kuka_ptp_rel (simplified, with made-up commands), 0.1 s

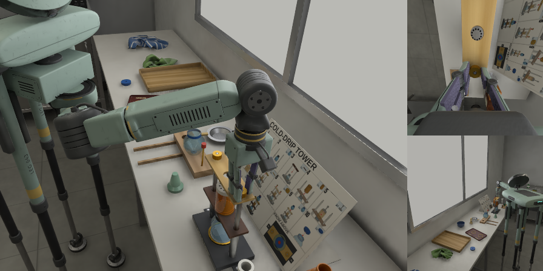R joints 49 114 -81 70 -70 106 69, 790 -99 270, 0 0 -100, 68 73 0, 23. Torso joints 610. Base. Camera 903 -628 785, -31 76 -57, 92 40 4

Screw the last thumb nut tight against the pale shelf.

PTP_REL {A1 0.05, A2 0.44, A3 -0.45, A4 -0.07, A5 0.53, A6 -0.31, A7 4.97}
GRIP(15.5)
